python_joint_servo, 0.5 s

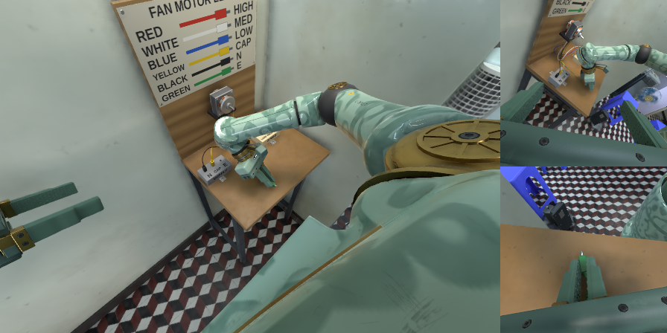R joints 70 48 -88 90 136 -136 75, 361 -337 19, -63 -24 -74, -35 94 0, 10. L joints 41 29 -22 125 -120 86 -26, 446 42 285, 13 -91 -38, -88 -28 38, 110. Torso joints 254. Base. Camera 155 -51 557, 43 -42 -80, -69 -72 0
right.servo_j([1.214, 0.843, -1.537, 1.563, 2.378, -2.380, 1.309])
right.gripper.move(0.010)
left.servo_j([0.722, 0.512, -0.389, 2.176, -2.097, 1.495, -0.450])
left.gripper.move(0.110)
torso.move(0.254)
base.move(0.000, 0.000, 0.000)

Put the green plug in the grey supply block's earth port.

right.servo_j([1.264, 0.980, -1.456, 1.803, 2.308, -2.290, 1.340])
right.gripper.move(0.000)
